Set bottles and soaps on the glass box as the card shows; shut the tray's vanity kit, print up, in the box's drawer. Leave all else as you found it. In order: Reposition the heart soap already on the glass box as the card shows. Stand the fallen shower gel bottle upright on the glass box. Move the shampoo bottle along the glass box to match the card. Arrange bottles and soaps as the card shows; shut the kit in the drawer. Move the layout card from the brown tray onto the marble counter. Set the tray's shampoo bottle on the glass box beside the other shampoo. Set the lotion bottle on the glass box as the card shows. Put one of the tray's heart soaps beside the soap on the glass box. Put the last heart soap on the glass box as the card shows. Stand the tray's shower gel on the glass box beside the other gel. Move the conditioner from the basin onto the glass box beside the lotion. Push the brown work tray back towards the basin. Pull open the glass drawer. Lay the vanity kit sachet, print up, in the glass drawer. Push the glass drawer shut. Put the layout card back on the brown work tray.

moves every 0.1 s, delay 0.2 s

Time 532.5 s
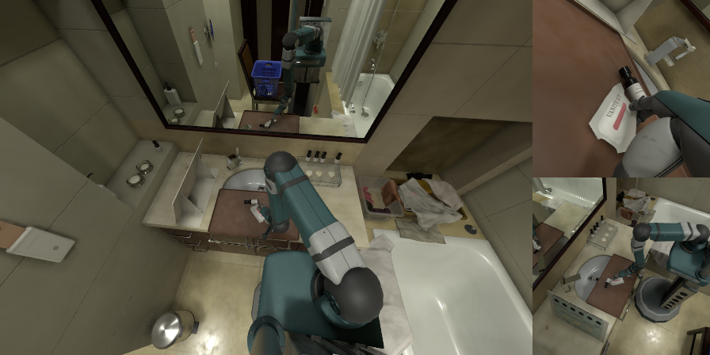C555 R499743348505599511446493584096t522464609i521620616m505612619e509605331 E508555

R501513498t496503503i500493503m499504498
R502515498t495513507i501484506m500489503
R502515499t496531517i501466513m500470511
Rt497538517i501464514m500472511
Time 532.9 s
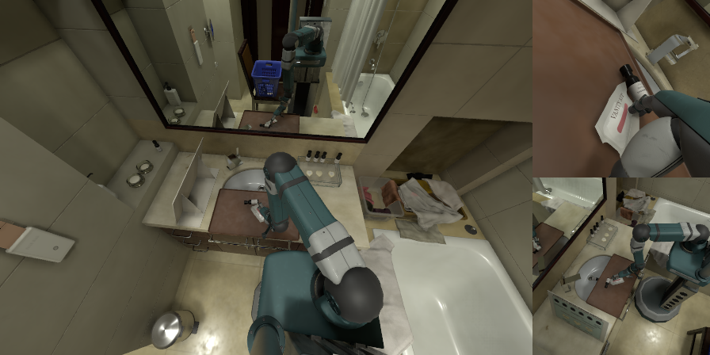C555 R499744348505599510447494585096t519462607i519621615m504625615e510606331 E508555

Rt498543518i501460513m500473509
Rt500543516i501462510m500476506
Rt501533513i501469508m501481504
Rt501527510i501474507m501485503
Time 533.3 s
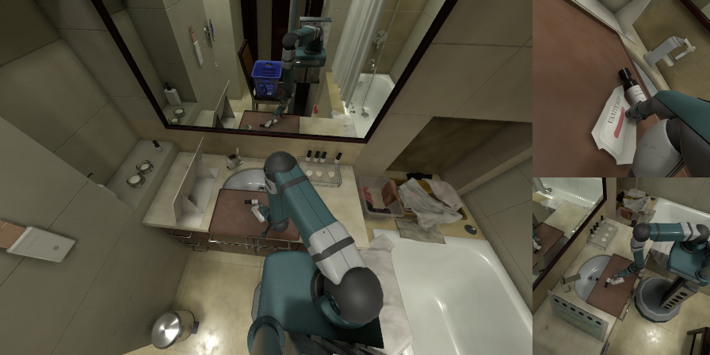C555 R499743349504599512447493585096t514475614i519611622m503612623e510605332 E508555

Rt501519507i501481505m501489502
Rt501514506i501485505m500492502
R499502502500500500500t501515505i502488504m500495502
R500502502500500500500
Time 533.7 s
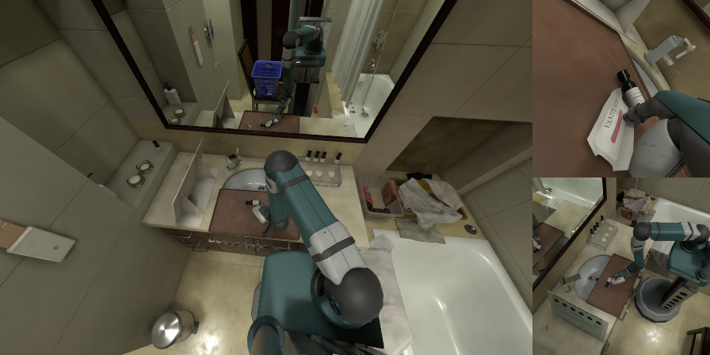C555 R499742349505599510447494585096t515475617i519607623m504607624e510604332 E508555

Rt500514504i501487503m501494501
Rt500512504
Rt500511503
Rt500512503i500491500m500497500
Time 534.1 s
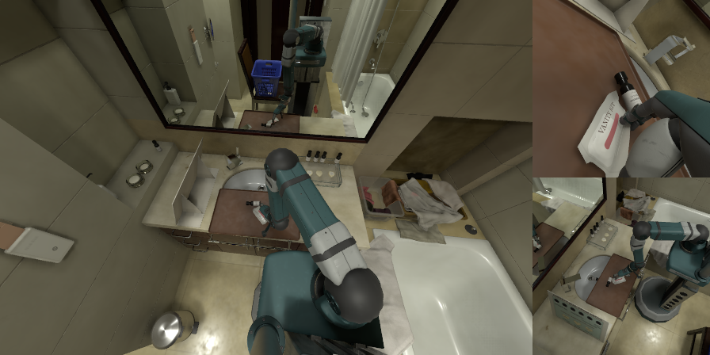C555 R499740348505599510447495585096t515485621i520597627m504599626e510602331 E508555

R500503499t501493497i501522490m500520493
R499497500t498489494i501526487m500524490
R499496501t498486493m500520492
Rt500494496i500506496m500505497
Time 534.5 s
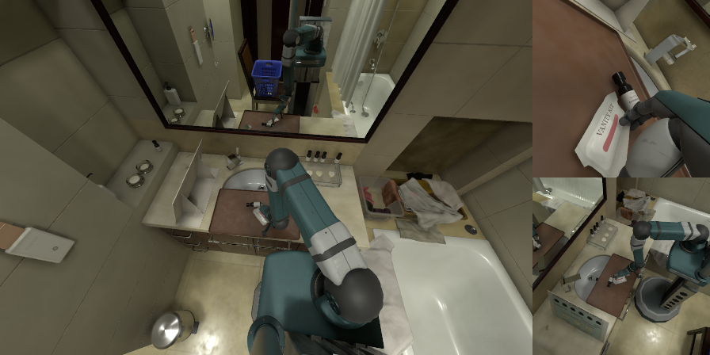C555 R499740348505599509447495585096t515481619i521612620m504613621e510601330 E508555

R500499499t502500500i500498502m500498501
Ri500496503
R500500500
R502493501500503502500
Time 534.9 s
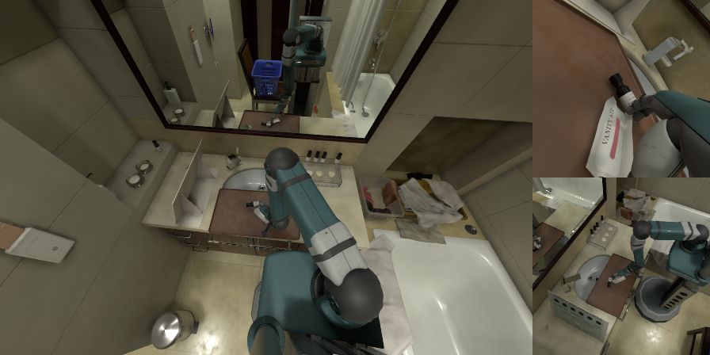C555 R499739348505599510447494585096t515476617i521618617m504618618e510600330 E508555

R505480503499508506500
R506472506499513509500
R507472509499516512500
R507479510500515512500
